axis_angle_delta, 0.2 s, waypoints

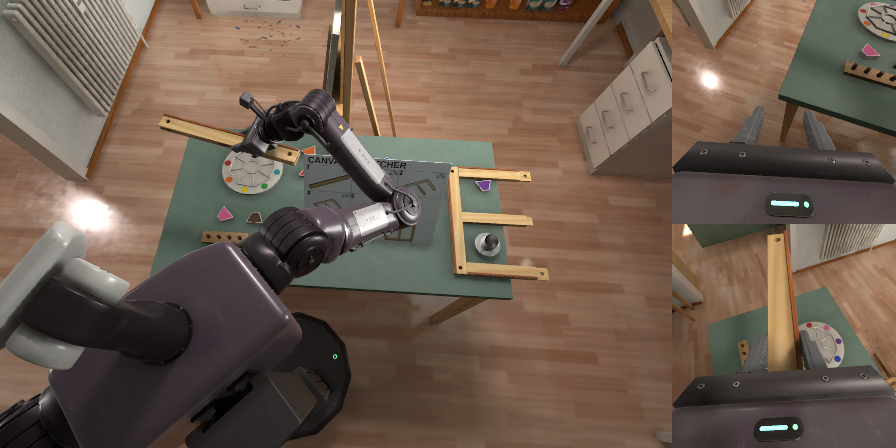R 454 -321 339, 66 38 -65, 50 -87 -1, 40. L 380 163 117, 67 -38 -64, -50 -87 0, 52. Base. Camera -137 -139 1089, 30 -26 -92, -66 -75 0

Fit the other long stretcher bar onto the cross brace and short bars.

right position: 0.0 0.1 0.1; rotation: -0.12 -0.98 -0.15 0.1; gripper: 3.0
left position: 0.0 0.1 0.0
base: -0.6 -1.3 -1.3
